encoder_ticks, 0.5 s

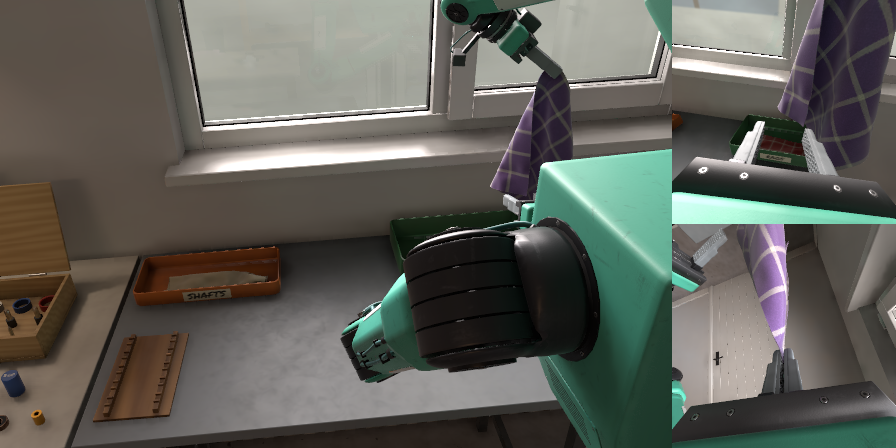R joints 132 -11 -144 61 128 -115 -39, 624 -99 521, -18 -77 -61, 97 -25 3, 2. L joints 40 7 -71 117 -34 -98 59, 553 -43 295, 97 5 -22, 3 -100 -9, 50. Torso joints 707. Base. Camera -316 417 829, 85 -10 -52, -14 -99 -4
3553,1917,404,2746,3502,742,1609,2,2508,2132,1240,3384,1664,928,2718,50,707,0,0,2048

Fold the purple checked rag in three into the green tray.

3553,1917,404,2746,3502,741,1609,0,2516,2076,1225,3294,1585,915,2759,50,707,0,0,2048
